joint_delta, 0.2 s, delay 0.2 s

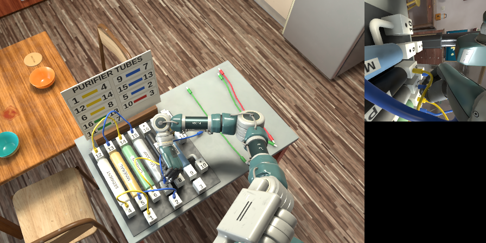R joints 43 55 -51 90 -58 99 26, 411 -163 881, 6 71 -70, -99 16 7, 0, tips 15 36 124, 16 57 125, 7 45 63, -10 43 56, -22 42 51. Torso joints 690. Base. Camera 132 190 2092, 25 -43 -87, -87 -49 -1

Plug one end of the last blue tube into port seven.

R502470487439501525483499t506542475i509460474m500500500r500500501l501499501
